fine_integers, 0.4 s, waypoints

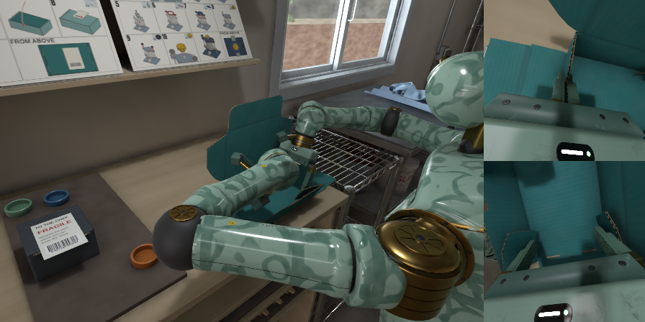R 529 -29 33, -2 37 -93, 100 4 0, 109. L 546 162 26, 60 2 -80, 2 -100 -1, 2. Base. Camera 56 618 521, 64 -61 -47, -67 -74 5
52934,-2912,3257,-19725,-20432,-3789,10933,54570,16179,2635,-29664,-305,-9871,231,0,0,0

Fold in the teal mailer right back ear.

53402,-5368,3757,-19662,-20534,-3838,9158,54437,16186,1474,-29832,-164,-9436,0,39,56,-6
